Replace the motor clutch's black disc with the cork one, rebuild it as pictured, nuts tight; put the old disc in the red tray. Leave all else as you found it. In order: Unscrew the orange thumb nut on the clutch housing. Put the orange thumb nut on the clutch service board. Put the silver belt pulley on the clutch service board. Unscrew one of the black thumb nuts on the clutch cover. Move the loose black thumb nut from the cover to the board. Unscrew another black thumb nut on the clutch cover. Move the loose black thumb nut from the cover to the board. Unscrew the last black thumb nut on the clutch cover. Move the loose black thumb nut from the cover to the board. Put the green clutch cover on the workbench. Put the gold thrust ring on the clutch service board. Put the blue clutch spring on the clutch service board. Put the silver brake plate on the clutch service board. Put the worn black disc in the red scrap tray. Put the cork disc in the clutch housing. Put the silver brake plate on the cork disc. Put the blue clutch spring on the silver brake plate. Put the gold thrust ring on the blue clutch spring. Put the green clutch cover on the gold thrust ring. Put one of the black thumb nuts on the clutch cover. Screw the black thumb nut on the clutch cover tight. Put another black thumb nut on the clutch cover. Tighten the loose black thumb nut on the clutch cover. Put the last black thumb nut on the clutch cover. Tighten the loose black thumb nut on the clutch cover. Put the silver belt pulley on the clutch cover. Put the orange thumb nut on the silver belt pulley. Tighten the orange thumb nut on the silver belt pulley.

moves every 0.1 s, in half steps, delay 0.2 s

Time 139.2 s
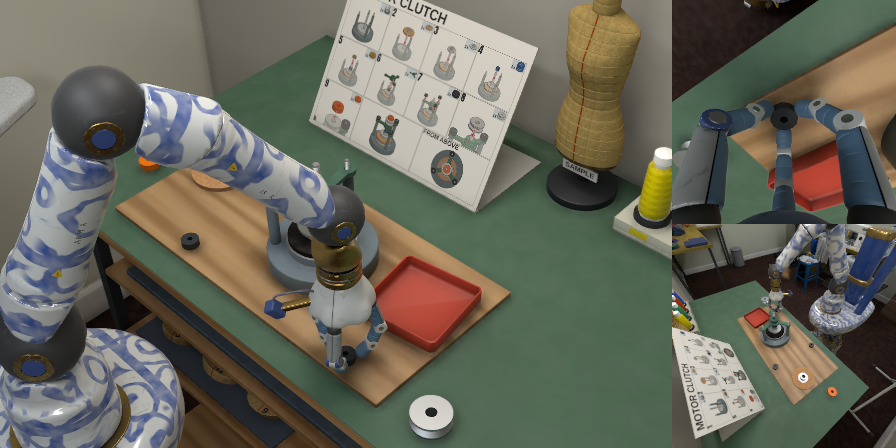C541 R492762479500600500527500596027t500478647i519511647m481511647e434646460

R500498500
R500486500
R500468500
R500446500500508500500t500494500i506503500m494503500
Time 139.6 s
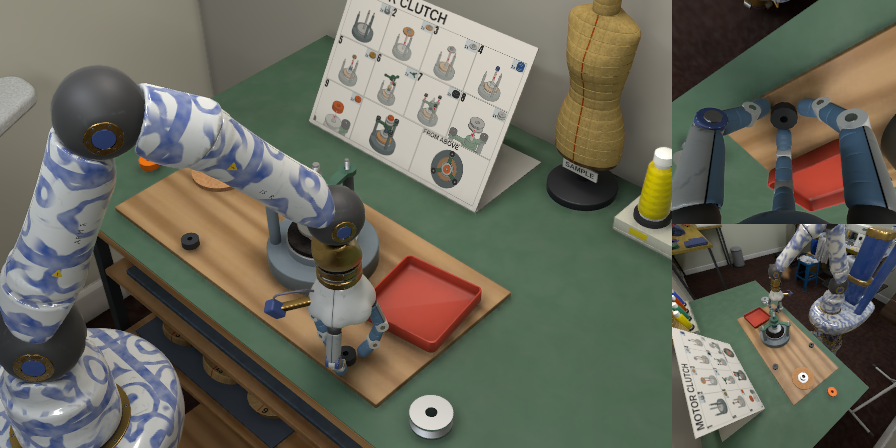C541 R492761479500600500527500596036t500473647i522513647m478513647e433645460

R500426502500520502500t500491500i508504500m492505500
R499414506500530502500
R499406510500534500500
R498404518500538500500i502501500m498501500
